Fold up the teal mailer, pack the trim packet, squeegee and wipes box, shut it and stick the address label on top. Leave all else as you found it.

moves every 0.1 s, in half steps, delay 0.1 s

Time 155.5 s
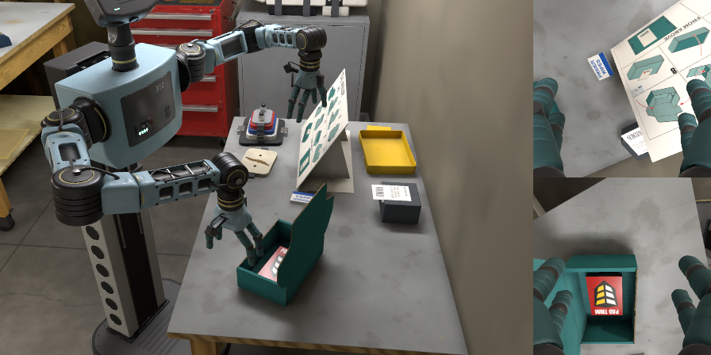C535 R475709478501600500414501551103t518441631i519559631m481559632r481441631e405645447 L529683608499600499566501575112t519566631i519434631m481434631r481566631e483648667

hold
hold
hold
hold
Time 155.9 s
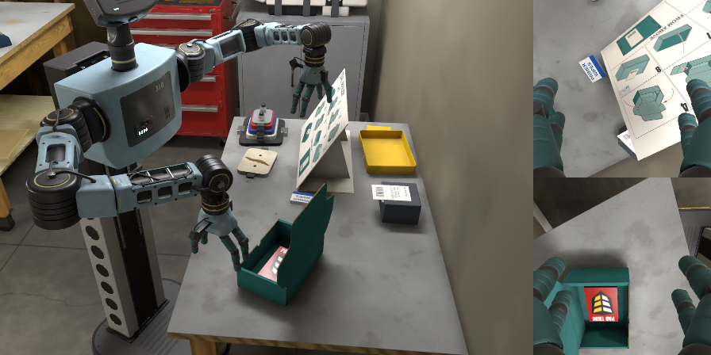C535 R469707473500600500414500551103t518441631i519559631m481559632r481441631e398644445 L532683613500600500569501572112t519566631i519434631m481434631r481566631e482647667

R497498500
hold
hold
L496498499
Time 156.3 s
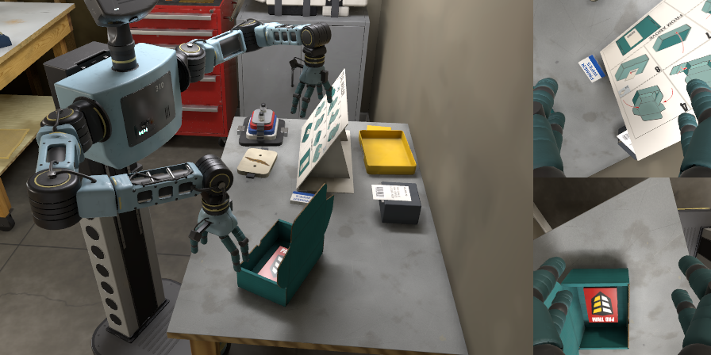C535 R469707473500600500414500551103t518441631i519559631m481559632r481441631e398644445 L532683613500600500569500572112t519566631i519434631m481434631r481566631e482647667

hold
hold
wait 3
L498498499 B498502499
B494505497
